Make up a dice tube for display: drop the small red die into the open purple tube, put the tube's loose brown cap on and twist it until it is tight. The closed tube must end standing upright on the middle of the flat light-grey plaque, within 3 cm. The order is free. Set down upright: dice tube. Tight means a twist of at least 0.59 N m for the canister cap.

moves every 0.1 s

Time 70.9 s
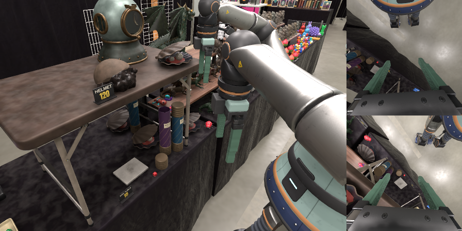C533 R528575435500600501508501400080e588541464 L531584346499600500508501400080e552538279

hold
hold
R498503498499500501500
R495506495496501502500
R492510492494502502500
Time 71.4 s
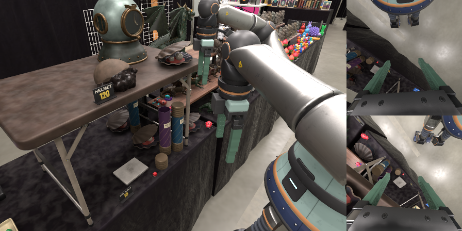C533 R526576433498600497507497400080e588542464 L531584346499600500508501400080e552538279

R489514488491503503500e500506504
R487517485489503504500e502508505
R485518481487504505500e501511507
R482520477484506506500e500515509
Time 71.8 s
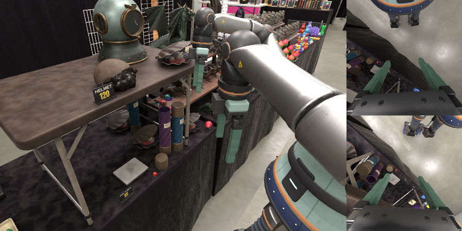C533 R520584426491598480502480402080e588545466 L531584346499600500508501400080e552538279

R481520474481507506500e501517510
R481519470479508506500e501519510
R480517468477510505500e501521510
R479514467475512504500e501523510
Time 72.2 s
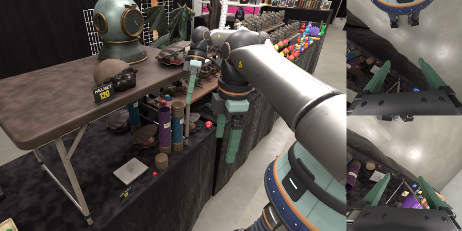C533 R511593413478585453492450414080e588553470 L531585346499600500508501400080e552538279

R479511466473514504500e502524510
R480508467472515503500e503526510
R480504470471516502500e502528509
R480501474470517500500e502528508
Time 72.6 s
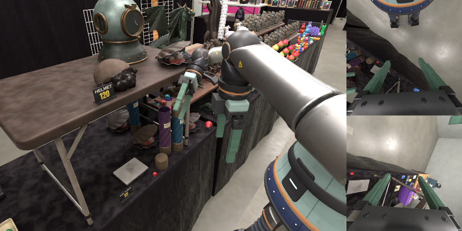C533 R502596400462559429478420445080e588563474 L531584346499600500508500400080e552538279

R480498478469518499500e503528507
R481497483470519497500e503528506
R483497489471520496500e504529505
R484498494471520495500e504529504
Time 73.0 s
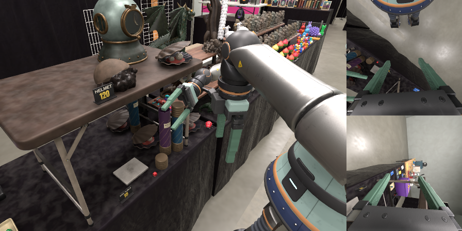C533 R494595394441528424466406493080e589575477 L531584346499600500508501400080e552538279

R485499499472519494500
R487503503474519493500
R489505506476518493500
R491507509479517493500
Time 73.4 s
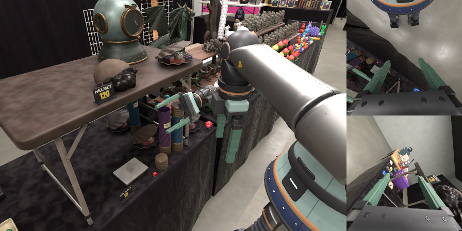C533 R488597395423507436461416538080e591586477 L531585346499600500508500400080e552537279

R493508510481515492500
R496509510483514492500
R497509509486512493500
R499510508488510494500
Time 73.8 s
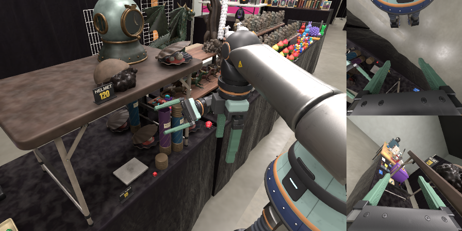C533 R487601399412502452463433564080e591593477 L531584346499600500508501400080e552537279

R500508507491508496500
R500507506493507497500
R500505503496504497500
R500502501498502498500
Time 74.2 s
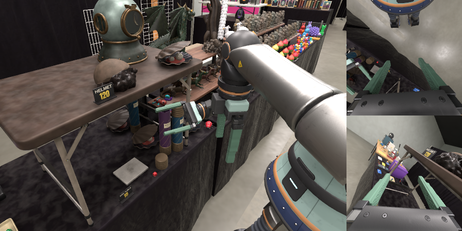C533 R487604401409502459466441573080e592597476 L531584346499600500508500400080e552537279

hold
R500500500
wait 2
R501508504498502500500
R501517509496505499500
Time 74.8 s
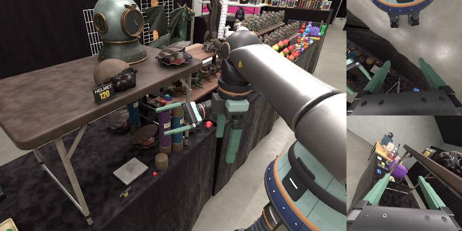C533 R487605402408501460467442574080e593599476 L531584346499600500508501400080e552537279

R502528514494508497500
R503536517492510496500
R504543520491512496500
R504547523490513496500
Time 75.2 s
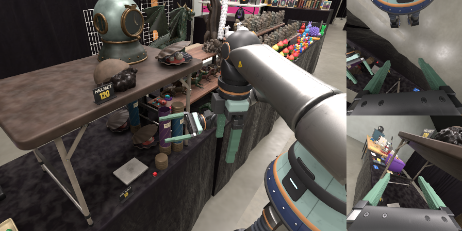C533 R488620408404502473476452584080e600614471 L531584346499600500508501400080e552537279

R504550524490514495500
R505550524489514495500
R505550523489514495500
R506551523490514495500
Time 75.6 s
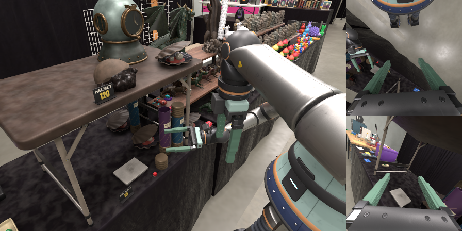C533 R491642418400506493491468594080e612631458 L531584346499600500508501400080e552537279

R506551523490514495500
R506551523489513495500
R506551523489513495500
R507551522489514495500
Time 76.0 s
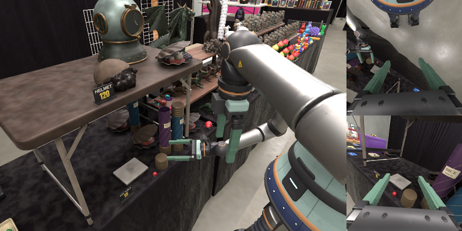C533 R493665428402514511509484598080e620642443 L531584346499600500508500400080e552537279

R506547520490513495500
R506543518491511496500
R505536515493510497500
R504530512494508497500
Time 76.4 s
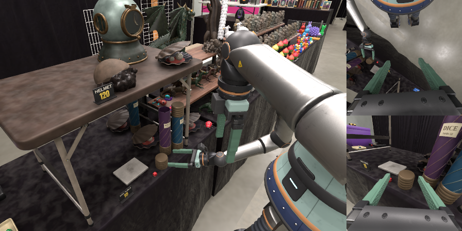C533 R496683436406522526525496597080e620648431 L531584346499600500508500400080e552537279

R503521509496506497500
R503515506497504498500
R501507503
R500502501
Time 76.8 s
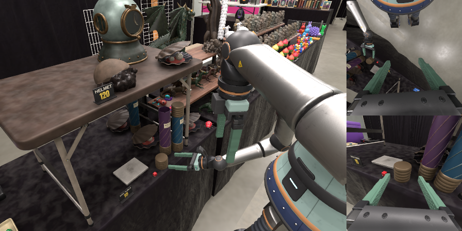C533 R497690439408526530531500595080e619649429 L531584346499600500508500400080e552537279

hold
hold
hold
R492503501
R483507501
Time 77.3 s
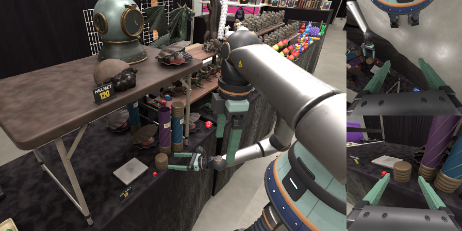C533 R496690439408526530531500595080e618650429 L531584346499600500508500400080e552537279

R476511502
R472512504
R472510506499500499500
R474508507
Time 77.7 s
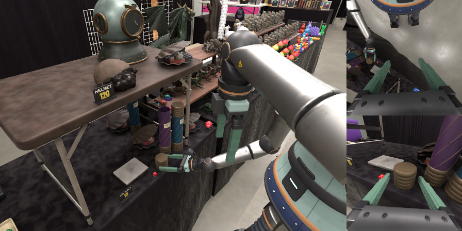C533 R484695441408526531532500595080e606652427 L531584346499600500508500400080e552537279

R480506505
R486504504500500500460
R493503502500500500460
R498501501500500500460
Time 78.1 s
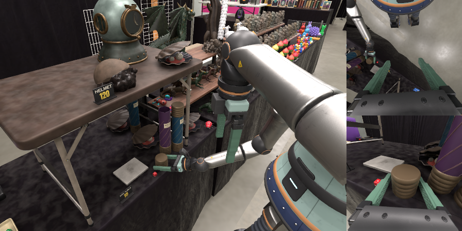C533 R478697443408526531532500595069e599652427 L531584346499600500508500400080e552537279

R501500500500500500460
R501499500500500500490
R504493499500500500490 L498503501500496500500
R507485498500500500490 L495507503500492500500
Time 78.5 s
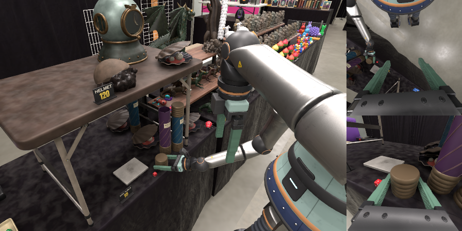C533 R478695443408526531532500595068e600652427 L530585346499600500510501401080e552537279

R511474495 L492512505500487500500
R515466490500499500500 L489516506500483500500
R516463480500496500500 L487518506500480500500
R514464470500494500500 L486520507500477500500
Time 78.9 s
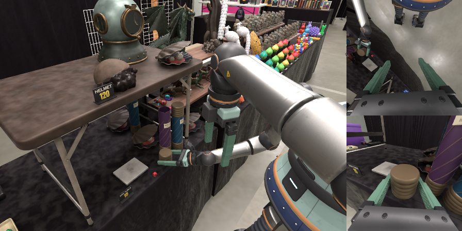C533 R484682438408526528529500596067e609650433 L526591349500600500534500406080e550539282

R510468461500492500500 L485521508500476500500
R506473455500491501500 L485521508500477500500
R504476452500490501500 L485521508500477501500e498504512
R504477451500489500500 L485521508500477501500
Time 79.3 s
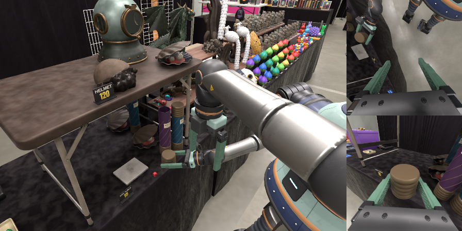C533 R488670419405526516517500599067e611648437 L519601352500600500565500424080e548542288

R504477450500489500500 L485520508500476500500
R503479450500489500500 L485521507500476500500
R504479450499489501500 L485521507500477500500
R505478451499489501500 L486521508500477500500
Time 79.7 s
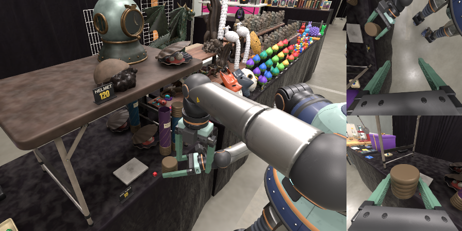C533 R490661397403526500501500600067e606648437 L513610355500600500587500452080e546546293

R504478450500489500500 L486521509500477501500
R504479451500490500500e483505489 L485521508500477501500e497508515
R505480454500490500500e484506487 L485521507500477501500e497509515
R505482458500491500500 L486520508500477500500e497513515
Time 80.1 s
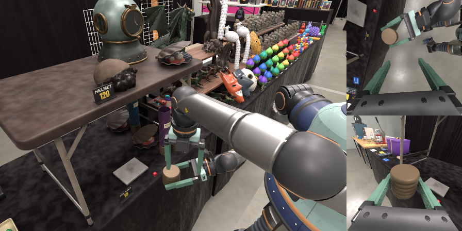C533 R492652376404526486485500599067e599650433 L506619359500600499599500485080e545551300

R503485466500492500500 L486519508500478500500e497514514
R502488473499494500500 L487518507500480500500e498513513
R502492480499495500500 L490515505500484501500
R502494486500497500500 L492511504500487501500
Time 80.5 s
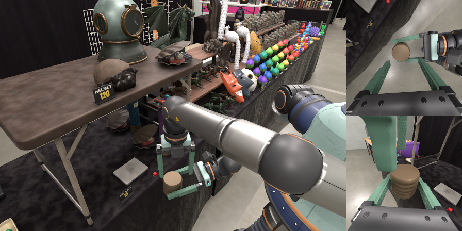C533 R493647363406526477476500597067e594652429 L501627362500600500599500515080e543557306

R501497493500498500500 L494508504500491500500
L496506502500494500500
R500500500 L498503501
hold
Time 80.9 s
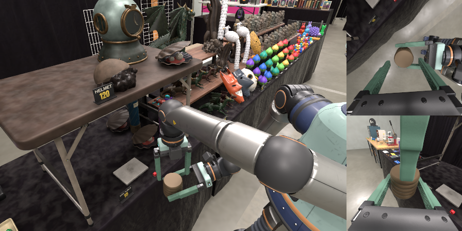C533 R493646361407526475475500597067e592652429 L499629363500600500597500525080e543559308

hold
hold
hold
L500506500
L500512500
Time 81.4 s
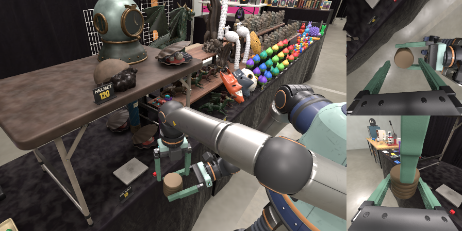C533 R493646362407526475475500597067e592652429 L499631363500600500597500525080e543560308

L500519499
L500523500
L500523500
L500519500
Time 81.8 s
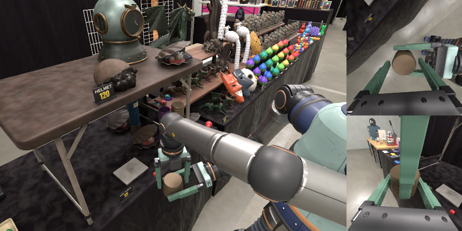C533 R493646362407526475475500597067e592652429 L499640363500600500597500525080e541564308

L500514500
L500510500
L500505500
hold
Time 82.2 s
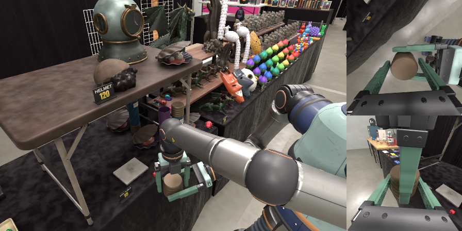C533 R493646362407526475475500597067e592652429 L499644363500600499597500525080e541567309

hold
L500500500500499500460
L500500500500499500460e501498501
L500500500500500500460e501498501
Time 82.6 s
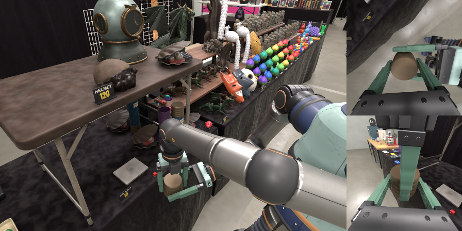C533 R493646362407526475475500597067e592652429 L499644363500600500597500526068e541566309

L500500500500501500490e501498501
L500500500500500500490
L500500500500500500490
hold
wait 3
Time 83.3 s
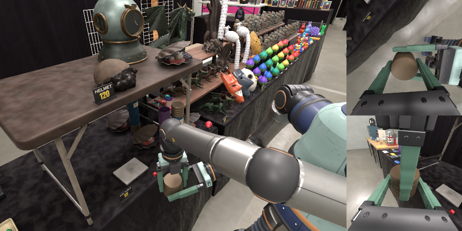C533 R493646362407526476475500597067e592652429 L499644363500600500597500525068e541566309

R500500500500500500512
hold
hold
hold
